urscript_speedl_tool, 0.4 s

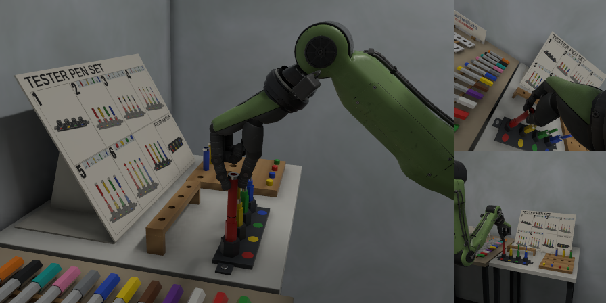R 16 227 558, -3 100 1, -93 -3 37, 0, tips 8 37 125, 24 55 126, 7 45 72, -10 41 64. Camera 1208, 1 31 95, 100 -3 0

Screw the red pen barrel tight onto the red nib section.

speedl(in_tool([0.000, 0.000, 0.000, 0.00, 0.00, 0.00]), a=5)
rq_move(255)
set_thumb([0.007, 0.000, -0.002])
set_index([-0.011, 0.004, 0.000])
set_middle([0.000, 0.000, 0.000])
set_ring([0.000, 0.000, 0.000])
